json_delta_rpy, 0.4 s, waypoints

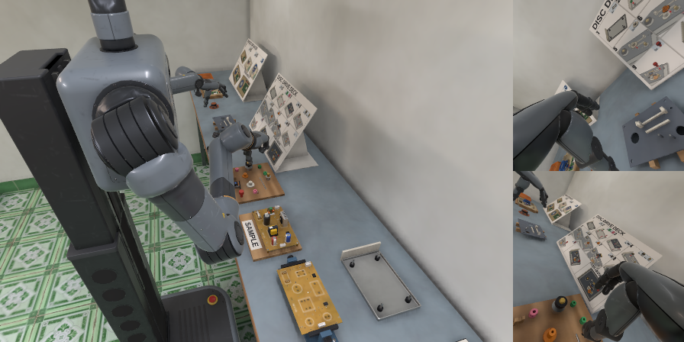R 386 236 124, 15 25 -96, 72 63 28, 60, tips 17 8 124, 27 84 125, 6 85 125, -13 40 67. L 313 752 134, 15 36 -92, -92 -30 -27, 96, tips 17 13 122, 29 -106 123, 6 -107 125, -18 -107 121. Base. Camera 151 -638 714, 21 78 -60, 97 -26 0

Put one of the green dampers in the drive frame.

{"right": {"position": {"x": 11.4, "y": 17.6, "z": -11.1}, "rotation": {"roll": -2.9, "pitch": 1.5, "yaw": 0.9}, "grip": 0.29, "thumb": {"thumb_x": 0.0, "thumb_y": 15.2, "thumb_z": 0.1}, "index": {"index_x": -1.7, "index_y": -16.9, "index_z": 0.0}, "middle": {"middle_x": 0.0, "middle_y": -19.0, "middle_z": 0.1}, "ring": {"ring_x": -0.1, "ring_y": -0.2, "ring_z": 0.2}}, "left": {"position": {"x": 0.0, "y": -0.2, "z": 0.1}, "thumb": {"thumb_x": -0.1, "thumb_y": -0.1, "thumb_z": 0.0}, "index": {"index_x": 0.0, "index_y": 0.1, "index_z": 0.0}, "middle": {"middle_x": 0.0, "middle_y": 0.1, "middle_z": 0.0}, "ring": {"ring_x": 0.0, "ring_y": -0.1, "ring_z": 0.0}}}
